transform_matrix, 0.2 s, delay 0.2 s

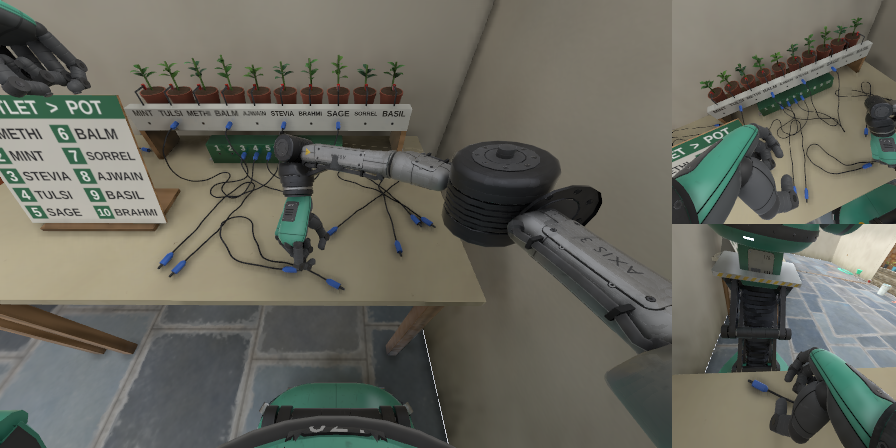R 398 38 64, -16 -38 -91, -90 44 -3, 14, tips 17 27 106, 17 67 108, 6 44 74, -10 40 66, -21 39 60. L 469 368 355, -27 -33 -91, -96 1 28, 15, tips 17 -26 106, 17 -68 108, 7 -44 74, -10 -40 66, -21 -40 59. Base. Head 0 43. Camera 137 0 488, 64 0 -77, 0 -100 0
right matrix: -0.409 -0.899 -0.157 0.398 -0.815 0.438 -0.379 0.038 0.410 -0.027 -0.912 0.064; gripper: 0.014; thumb: 0.017 0.027 0.106; index: 0.017 0.067 0.108; middle: 0.006 0.044 0.074; ring: -0.010 0.040 0.066; little: -0.021 0.039 0.060
left matrix: 0.082 -0.961 -0.266 0.469 -0.943 0.011 -0.331 0.368 0.321 0.278 -0.905 0.355; gripper: 0.015; thumb: 0.017 -0.026 0.106; index: 0.017 -0.068 0.108; middle: 0.007 -0.044 0.074; ring: -0.010 -0.040 0.066; little: -0.021 -0.040 0.059
base: 0.000 0.000 0.000
head: 0.001 0.750

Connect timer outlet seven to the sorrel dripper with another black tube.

right matrix: -0.433 -0.868 -0.241 0.385 -0.761 0.496 -0.418 0.042 0.482 0.003 -0.876 0.042; thumb: 0.017 0.026 0.107
left matrix: 0.055 -0.964 -0.261 0.468 -0.946 0.033 -0.324 0.374 0.321 0.265 -0.909 0.353; middle: 0.007 -0.044 0.075; ring: -0.010 -0.040 0.065
